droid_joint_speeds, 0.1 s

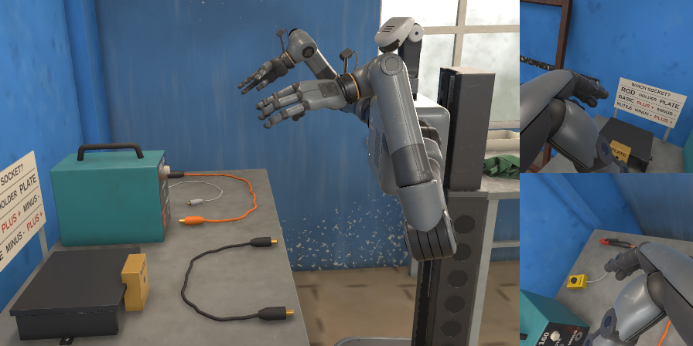R joints 29 83 18 118 -103 88 -55, 513 -253 421, 65 62 -44, 48 -78 -40, 96, tips 17 -13 122, 29 106 123, 6 107 125, -13 40 67. L joints 5 61 63 135 -112 98 -106, 400 349 434, 72 -35 -60, -60 -75 -27, 96, tips 17 13 122, 29 -106 123, 6 -107 125, -18 -107 121. Torso joints 581. Base. Camera 384 1364 631, 6 -95 -31, -100 -6 -2

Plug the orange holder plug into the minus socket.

[0.14, -0.19, -0.34, -0.08, 0.42, -0.46, 0.67, 0.00, 0.000, 0.000, 0.000, 0.000, 0.000, 0.000, 0.000, 0.000, 0.000, 0.000, 0.000, 0.000, 0.00, 0.01, 0.00, -0.01, 0.00, 0.00, 0.00, 0.00, 0.000, 0.000, 0.000, 0.000, 0.000, 0.000, 0.000, 0.000, 0.000, 0.000, 0.000, 0.000, -0.002, 0.000, 0.000, 0.00]
